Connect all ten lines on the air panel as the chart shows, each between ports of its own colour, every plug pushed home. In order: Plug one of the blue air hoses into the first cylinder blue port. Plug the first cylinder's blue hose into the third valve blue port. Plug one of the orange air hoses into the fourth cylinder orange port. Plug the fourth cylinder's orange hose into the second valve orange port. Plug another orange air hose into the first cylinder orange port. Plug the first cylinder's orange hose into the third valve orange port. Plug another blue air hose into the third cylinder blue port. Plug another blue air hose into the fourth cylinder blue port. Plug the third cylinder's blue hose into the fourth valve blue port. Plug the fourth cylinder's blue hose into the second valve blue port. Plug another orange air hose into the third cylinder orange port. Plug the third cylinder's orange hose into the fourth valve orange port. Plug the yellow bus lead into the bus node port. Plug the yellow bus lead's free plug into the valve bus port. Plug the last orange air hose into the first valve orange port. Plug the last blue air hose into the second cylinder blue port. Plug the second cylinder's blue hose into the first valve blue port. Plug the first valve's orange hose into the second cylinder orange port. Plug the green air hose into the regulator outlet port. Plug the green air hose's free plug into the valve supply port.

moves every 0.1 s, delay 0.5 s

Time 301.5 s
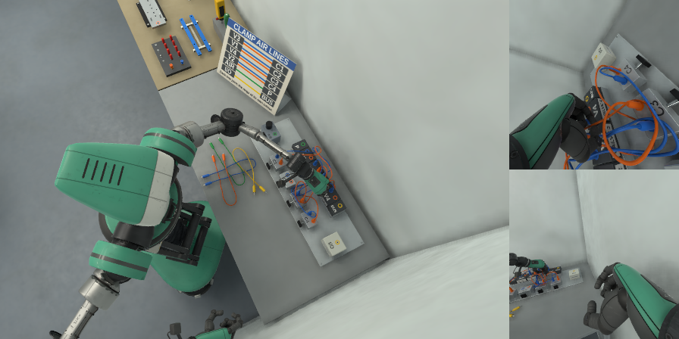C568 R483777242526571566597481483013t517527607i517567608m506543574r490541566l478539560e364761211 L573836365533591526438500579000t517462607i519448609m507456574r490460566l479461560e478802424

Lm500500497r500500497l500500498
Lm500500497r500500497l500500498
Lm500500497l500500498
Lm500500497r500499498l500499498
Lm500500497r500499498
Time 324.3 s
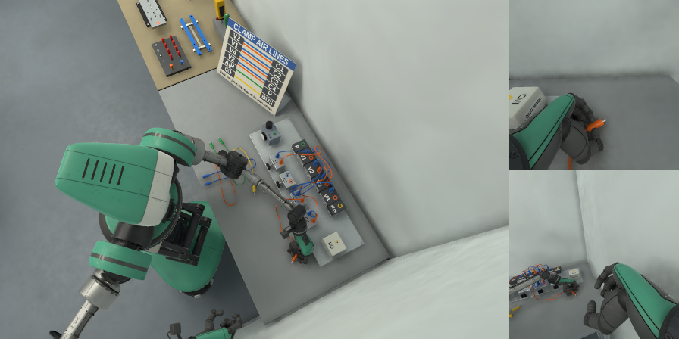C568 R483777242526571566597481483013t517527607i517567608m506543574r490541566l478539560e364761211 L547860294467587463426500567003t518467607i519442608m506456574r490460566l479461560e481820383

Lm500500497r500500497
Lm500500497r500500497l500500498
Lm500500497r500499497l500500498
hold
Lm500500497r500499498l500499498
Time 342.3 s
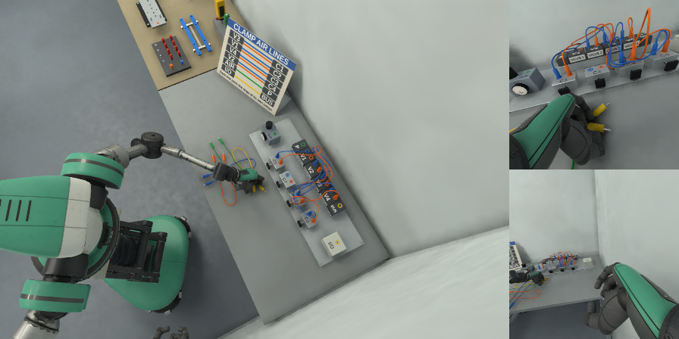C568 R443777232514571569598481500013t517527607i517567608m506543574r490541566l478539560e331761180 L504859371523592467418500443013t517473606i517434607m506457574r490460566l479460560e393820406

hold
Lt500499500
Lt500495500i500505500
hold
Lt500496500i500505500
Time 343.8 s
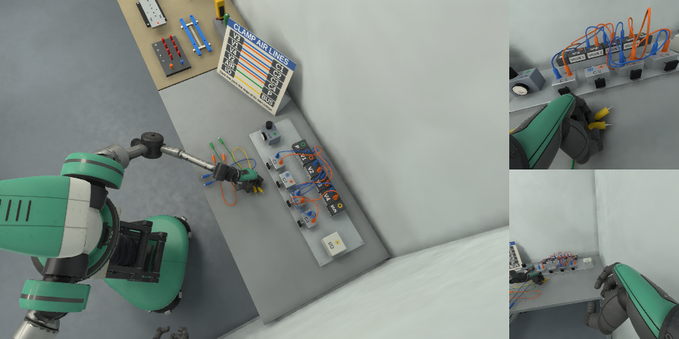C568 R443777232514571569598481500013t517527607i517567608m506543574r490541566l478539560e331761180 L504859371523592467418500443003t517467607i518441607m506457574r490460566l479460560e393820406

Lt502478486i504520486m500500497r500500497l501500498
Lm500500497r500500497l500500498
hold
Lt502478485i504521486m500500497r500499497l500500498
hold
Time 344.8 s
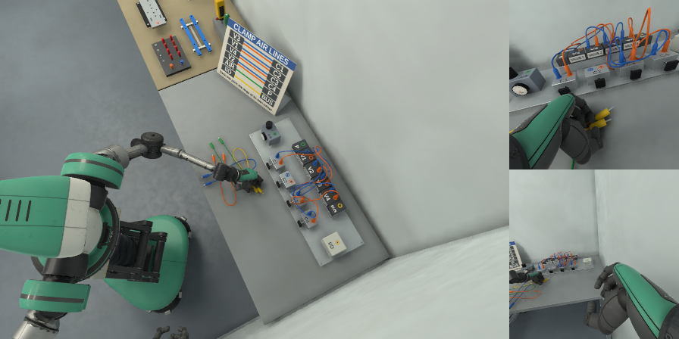C568 R443777232514571569598481500013t517527607i517567608m506543574r490541566l478539560e331761180 L504859371524592467418501443001t518465607i519443608m506456565r490460558l479460553e393820406

L499491501t502477484r500498499l500499499
L498483503501501501500
L495475509503502502500i504522484
L491470517506505503500
L486468526509507504500
L482468533511509505500
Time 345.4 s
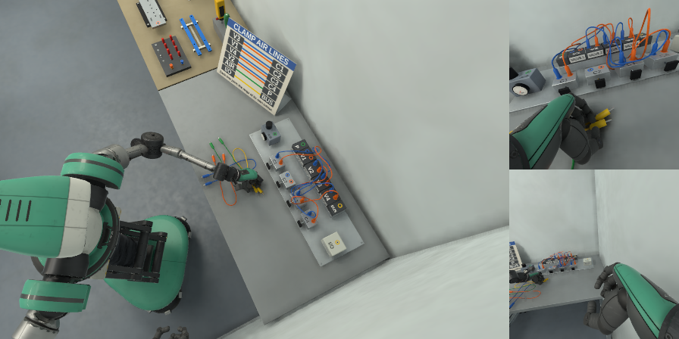C568 R443777232514571569598481500013t517527607i517567608m506543574r490541566l478539560e331761180 L504859371523592467418500443001t518465607i519443609m506455562r490458557l478459552e393820406

L480468537513511506500
L479468538514511507500
L479467539514511507500
L478467539514511507500
L479467538514512506500
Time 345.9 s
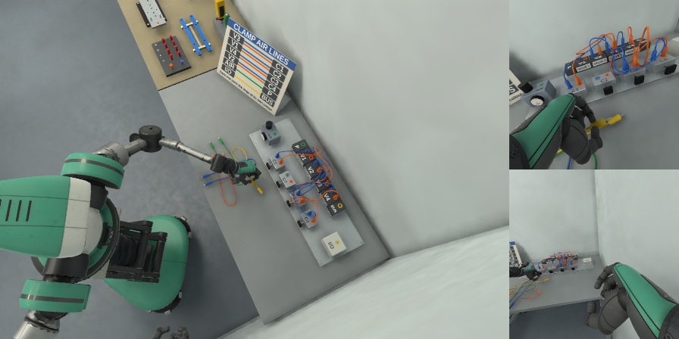C568 R443777232514571569598481500013t517527607i517567608m506543574r490541566l478539560e331761180 L500846378518595474415502448000t518464607i519443609m506455562r490457556l478458551e392813412

L480465536515512505500
L481463534517512504500e480450516
L481460531519513502500
L482458528520514501500
L482457526520515501500
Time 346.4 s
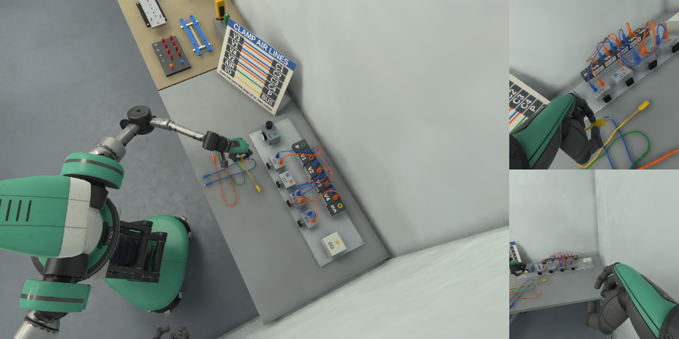C568 R443777232514571569598481500013t517527607i517567608m506543574r490541566l478539560e331761180 L488829398504600495406502465000t518464607i519443609m506455562r490457556l478458551e385796425

L482456527520514500500
L482457529520514500500
L482457529520514500500
L483457528520514500500
L485454523521513499500
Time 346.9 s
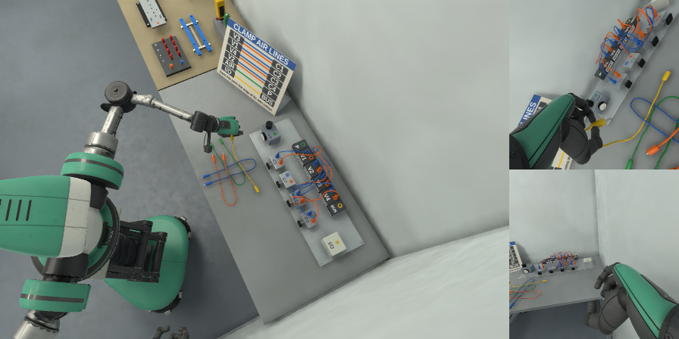C568 R443777232514571569598481500013t517527607i517567608m506543574r490541566l478539560e332761180 L478809417501596527401504489000t518464607i519443609m506455562r490457556l478458551e374764432

L488450518521511498500
L492444512520509496500
L496440506520507495500
L498441502519505494500
L499447500516504495500
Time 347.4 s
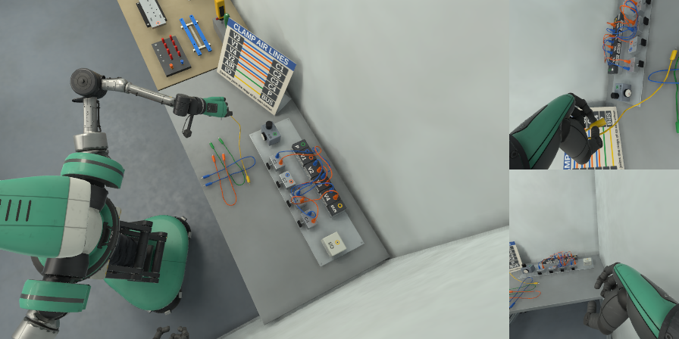C568 R443777232514571569598481500013t517527607i517567608m506543574r490541566l478539560e332761180 L469785432512580558401503517000t518464607i519443609m506455562r490457556l478458551e357740426

L500458500513503496500
L500469500510502496500
L500476500508502497500
L500476500507502497500e497494495
L500477500507502497500
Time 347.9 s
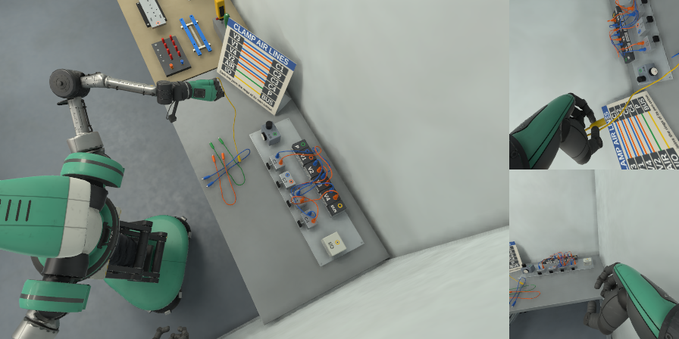C568 R443777232514571569598481500013t517527607i517567608m506543574r490541566l478539560e331761180 L466755439528553580405501532000t518464607i519443609m506455562r490457556l478458551e347733420

L500481499506502498500
L500486500504501499500
L500491501503500499500
L500495500
hold
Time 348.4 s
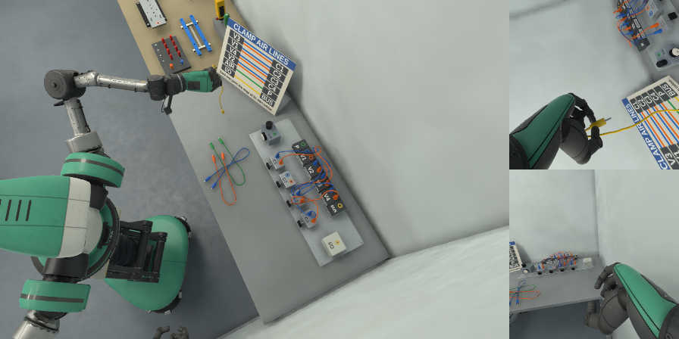C568 R443777232514571569598481500013t517527607i517567608m506543574r490541566l478539560e331761180 L466738439534536587407500536000t518464607i519443609m506455562r490457556l478458551e345730418

hold
hold
hold
hold
hold
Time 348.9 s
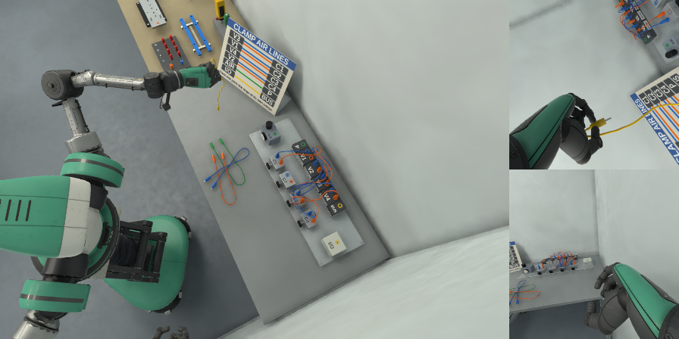C568 R443777232514571569598481500013t517527607i517567608m506543574r490541566l478539560e331761180 L466731439536529589407500538000t518464607i519443609m506455562r490457556l478458551e345728417

hold
Le501507505
Le506521516
Le512533523
L500499501e516537524
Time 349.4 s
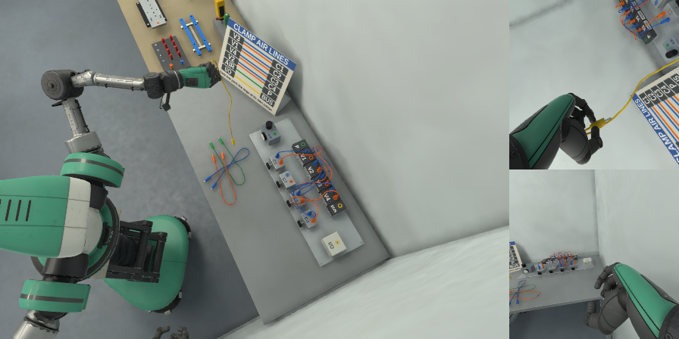C568 R443777232514571569598481500013t517527607i517567608m506543574r490541566l478539560e331761180 L466731439536529589407500538000t518464607i519443609m506455562r490457556l478458551e345728417

Le519538522
L500498500e521538519
L500499499e523536515
L500499499501500500500e523533511
Le521530508
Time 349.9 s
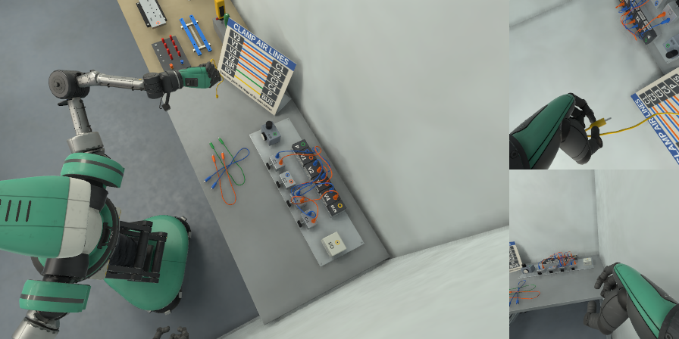C568 R443777232514571569598481500013t517527607i517567608m506543574r490541566l478539560e331761180 L466731438536529589407500538000t518464607i519443609m506455562r490457556l478458551e347736422

Le519524505
L500499500e516519503
Le512514502
Le510511501
L500499499e508508501
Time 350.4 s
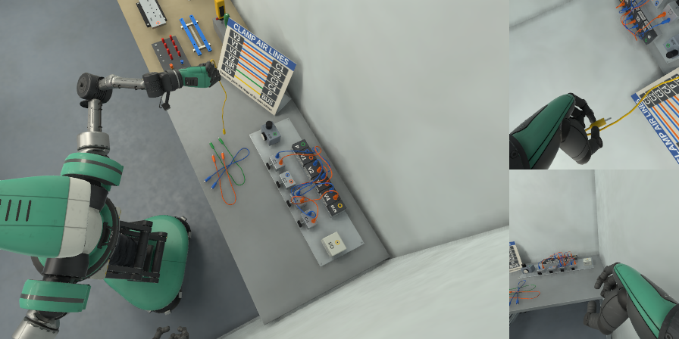C568 R443777232514571569598481500013t517527607i517567608m506543574r490541566l478539560e331761180 L466731439536529588408500538000t518464607i519443609m506455562r490457556l478458551e358755431

L500500499e507507501
Le505505501
L499499500e504504501
Le504504501
hold
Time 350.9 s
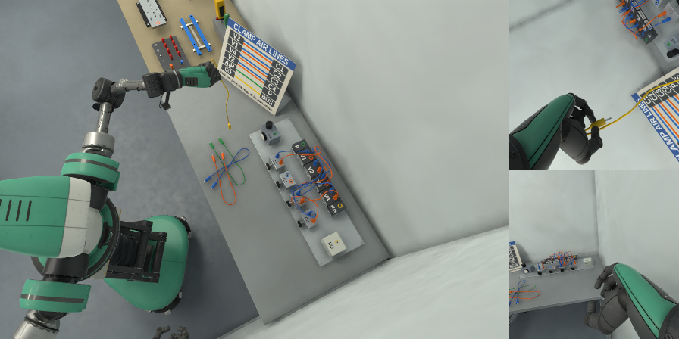C568 R443777232514571569598481500013t517527607i517567608m506543574r490541566l478539560e331761180 L466730439536529588408499538000t518464607i519443609m506455562r490457556l478458551e366764433

hold
hold
L500499500500500499500
hold
L500500500
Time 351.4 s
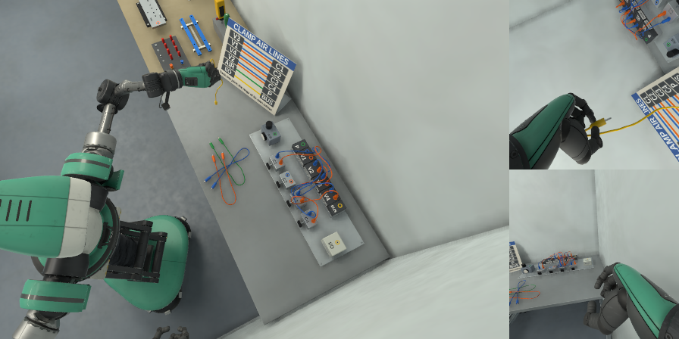C568 R443777232514571569598481500013t517527607i517567608m506543574r490541566l478539560e332761180 L466730439536529589408499538000t518464607i519443609m506455562r490457556l478458551e368766433

hold
L500500499t502481488i504520485
L499499497500501500500t501484490i503517488
L499499493500502500500t501486492i503515490
L498499489500504500500t501487493i503514491
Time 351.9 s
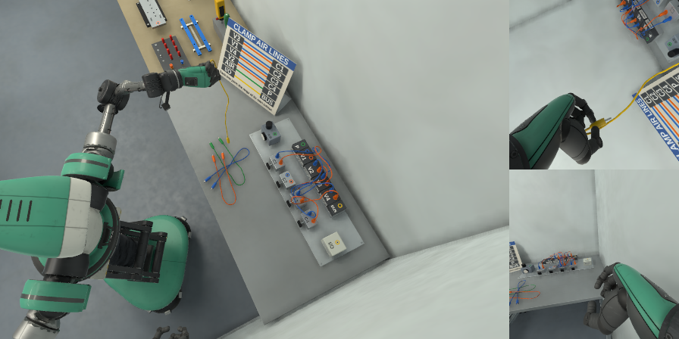C568 R443777232514571569598481500013t517527607i517567608m506543574r490541566l478539560e332762180 L466730439536529589407500538000t518464607i519443609m506455562r490457556l478458551e368767433

L497499485500506500500t501488493i503513491
L496498480500507500500t501489494i503512492
L495498475500508500500
L495498469500510500500t500490495
L494498465500513500500i502511493
